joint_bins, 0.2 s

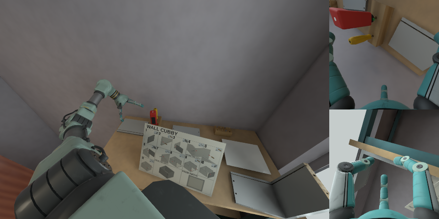R joints -25 39 -37 120 -46 -52 20, 335 -242 821, 92 1 -39, 5 99 14, 50, tips 0 -33 146, 29 16 147, -28 16 146. L joints 13 66 15 65 123 -110 3, 429 624 1008, 42 -37 -83, -88 4 -47, 142, tips 0 104 131, 90 -52 133, -90 -52 133. Torso joints 463. Base. Head 39 39. Camera 89 56 1510, 61 49 -63, 63 -78 0

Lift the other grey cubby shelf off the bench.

128 128 128 128 128 128 128 90 128 128 128 128 128 128 128 128 128 135 128 117 134 104 120 107 255 128 128 128 128 128 128 128 128 128 128 128 128 128 128 128
